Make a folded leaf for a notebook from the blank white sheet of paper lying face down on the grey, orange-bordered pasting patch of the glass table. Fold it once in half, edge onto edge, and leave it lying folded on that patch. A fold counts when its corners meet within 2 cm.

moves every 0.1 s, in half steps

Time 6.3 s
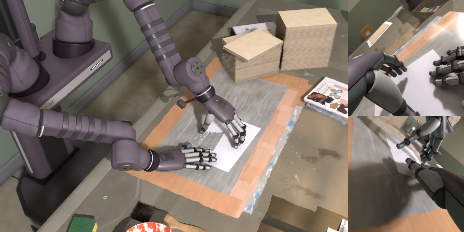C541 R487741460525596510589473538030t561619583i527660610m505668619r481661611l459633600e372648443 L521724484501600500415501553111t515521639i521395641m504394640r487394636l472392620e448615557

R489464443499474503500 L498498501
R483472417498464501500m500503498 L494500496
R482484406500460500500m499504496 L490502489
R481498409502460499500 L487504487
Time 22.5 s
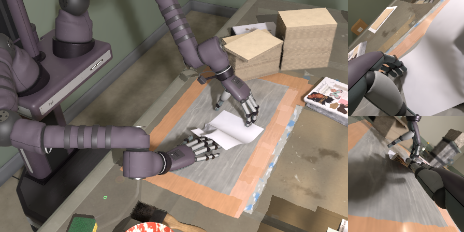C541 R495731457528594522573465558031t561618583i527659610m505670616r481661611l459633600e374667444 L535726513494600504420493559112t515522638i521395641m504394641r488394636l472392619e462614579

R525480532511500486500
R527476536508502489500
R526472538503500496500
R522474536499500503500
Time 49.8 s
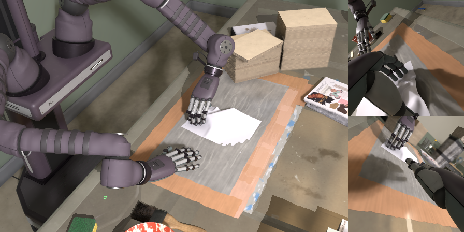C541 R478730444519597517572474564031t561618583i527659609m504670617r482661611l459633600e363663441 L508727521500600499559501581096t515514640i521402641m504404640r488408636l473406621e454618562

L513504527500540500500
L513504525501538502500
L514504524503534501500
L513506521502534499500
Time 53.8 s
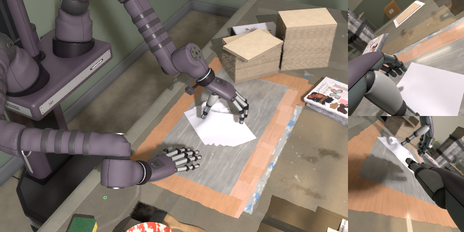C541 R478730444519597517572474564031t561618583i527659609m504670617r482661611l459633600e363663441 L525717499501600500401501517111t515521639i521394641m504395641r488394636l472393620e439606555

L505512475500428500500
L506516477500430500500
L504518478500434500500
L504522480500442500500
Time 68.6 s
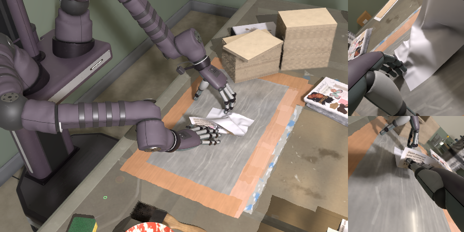C541 R494728468509599509572487568031t561618583i527659610m504671616r482661611l459633600e383654447 L517726530494600504415492552111t515522638i521396640m504395641r488394636l473396622e434604554

R528440546475500526500
R530444552473500527500
R533454553475500526500 Lm500497501
R527468545479500521500 Li500501501
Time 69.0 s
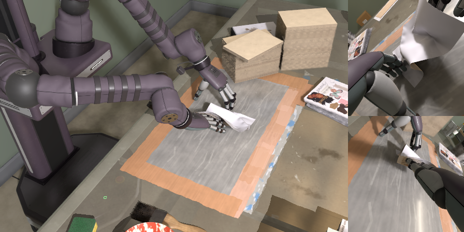C541 R498719475494600495572507569031t561618583i527659610m504671616r482661611l459633600e394641456 L517726530493600504415492552112t515522638i521394640m504395640r488394636l473396622e434604554

R517480530
R507490514
hold
hold
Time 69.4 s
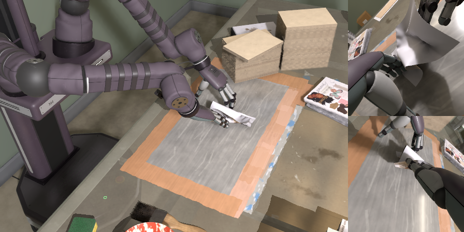C541 R500717478489599490572515568031t561618583i527659610m504671616r482661611l459633600e399638460 L517726530494600504415492552112t515522638i521394641m504395640r488394636l473396622e434604554

hold
R489506487505500493500e480520479
R479516472512500487500e462530463 Li499502500
R470532457519500479500
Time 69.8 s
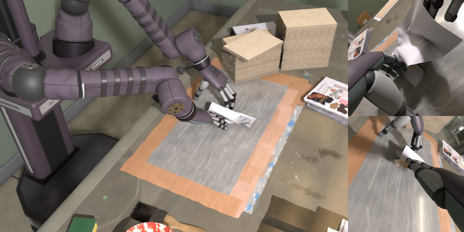C541 R499719475493600493572510569031t561618583i527659610m504671616r482661611l459633600e396640457 L517726530493600504415492552112t515522638i521394641m504395640r488394636l473396622e434604554

R466546450523500475500 Li500502500
R466558450528500470500
R468568454529500468500 Li501500500
R471572461529500468500 Li500499500m500497501
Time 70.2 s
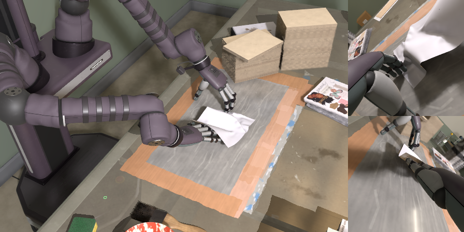C541 R494729468510599509572487569031t561618583i527659610m504671616r482661611l459633600e384652448 L517726530494600504415492552111t515522638i521395641m504394640r488394636l473396622e434604554

R474574466526500471500
R479568472523500475500
R485562479519502479500
R490540489513502487500
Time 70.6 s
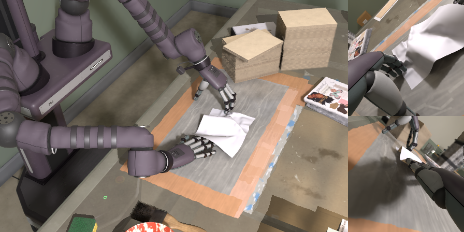C541 R492740464523595522569468565031t561618583i527659610m504671616r482661611l459633600e376669445 L517726530494600504415492552112t515522638i521395641m504394641r488394636l473396622e434604554

R496520496
R498506501
hold
hold
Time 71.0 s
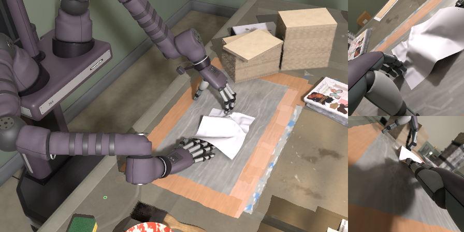C541 R492741463525594524568465564031t561618583i527659610m504671616r482661611l459633600e375673446 L517726530494600504415492552112t515522638i521395641m504394641r488394636l473396622e434604554

Lm500498500
hold
hold
hold
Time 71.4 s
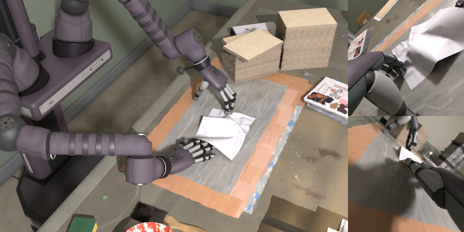C541 R492742463525594524568466564031t561618583i527659610m504671616r482661611l459633600e375673446 L517726530494600504415492552112t515522638i521394640m504394640r488394636l473396622e434604554

hold
Lm500499501
hold
L496502504
L496490504
L497474504m500500501
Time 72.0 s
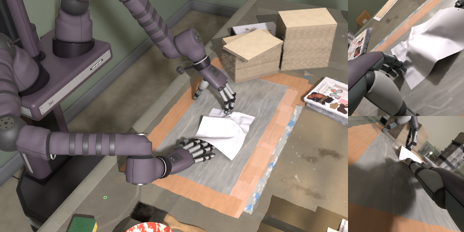C541 R492742463525594524568466564031t561618583i527659610m504671616r482661611l459633600e375673446 L517726530493600505415491552113t515522638i521394640m504393641r488394636l473396622e435604554

L497454504
L499444503
L498456501m500501499
L498476501
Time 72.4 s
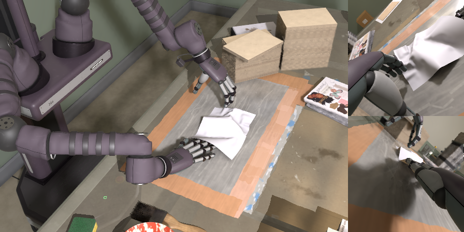C541 R492741463525594524568466564031t561618583i527659610m504671616r482661611l459633600e375673446 L517719530492600505415491552112t515522638i521394640m504394641r488394636l473396622e436596563

hold
hold
hold
Lt511493503i501495499m500499500
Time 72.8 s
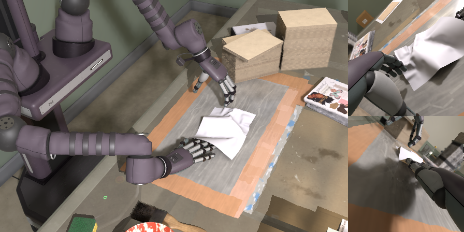C541 R492742463525594524568466564031t561618583i527659610m504671616r482661611l459633600e375673446 L517718530492600505415491552112t515521639i521394640m504394640r488394636l473396622e436596565

Lt541469502i502485496m500487500r499494500l499494497
Lt565433487i504464485m500464496r498477496l497493496
Lt555406462i504461478m500451486r497468491l492477485
Lt508400447i503474483m500460481r496464483l489473479
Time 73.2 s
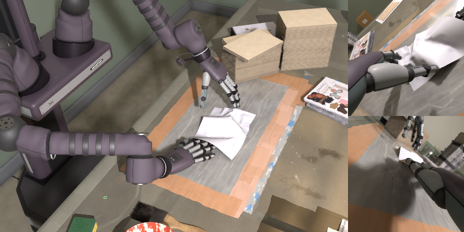C541 R492742463525594524568466564031t561618583i527659610m504671616r482661611l459633600e375673446 L517718530492600505415491552069t591434613i525353622m504347631r485364629l467380613e437596565

Lt477430459i502488490m500475483r497473483l490477479
Lt473466481i501491491m500488489r498482486
Lt487490495r499491492
Lt495497499
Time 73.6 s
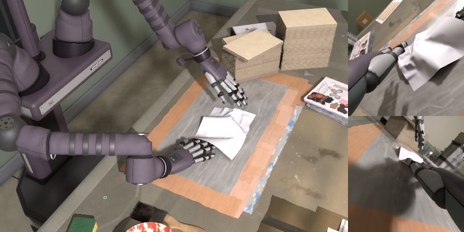C541 R492742463525594524568466564031t561618583i527659610m504671616r482661611l459633600e375673446 L517718530492600505415491552031t563383583i527342611m504330617r482339612l460367601e437596565

L504498512498512501500e512502510
L511498526497526499500e529500530
L517500538496538500500e544500547
L521500541496546500500e552502555
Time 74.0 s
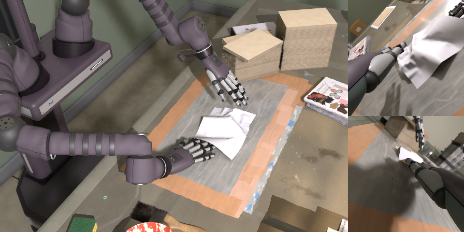C541 R492741463525594524568466564031t561618583i527659610m504671616r482661611l459633600e375673446 L519718534493600505424492564031t562382583i527341610m504330616r482339611l460367600e440595568

Re501508502 L523500538494548501500e553510552
L527500536493548499500
L528502533493548499500
L529504530493548499500
